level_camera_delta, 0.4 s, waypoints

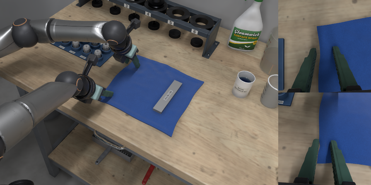R -73 703 640, 33 74 58, 87 0 -49, 23. L 9 702 784, 24 87 43, 86 1 -50, 33. Camera 720, 4 74 67, 100 -5 0

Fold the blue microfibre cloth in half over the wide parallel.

R506503497499500501483 L507503496500499501480
